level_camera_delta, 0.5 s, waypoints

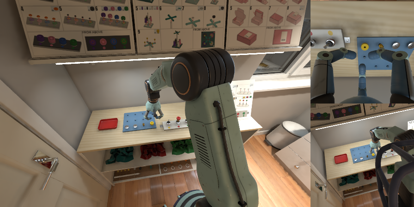R -14 565 491, -1 100 1, -93 -1 37, 31, tips 0 -24 132, 20 12 132, -20 12 132. Base. Head -25 42. Camera 666, 0 67 74, 100 0 0

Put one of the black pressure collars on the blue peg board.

R600508505500499499501t500500500i500500500m499500500 B500501500
